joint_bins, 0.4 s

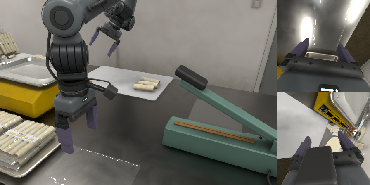R joints 4 22 -51 130 -60 -105 28, 310 -60 175, 57 -5 -82, 82 -7 57, 94. L joints 75 59 -105 69 -61 3 59, 482 513 100, 0 0 -100, 68 73 0, 94. Torso joints 617. Base. Camera 502 974 433, -32 -84 -43, -94 35 1

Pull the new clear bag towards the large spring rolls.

128 128 128 128 128 128 128 255 119 118 127 109 136 134 123 255 128 128 128 128
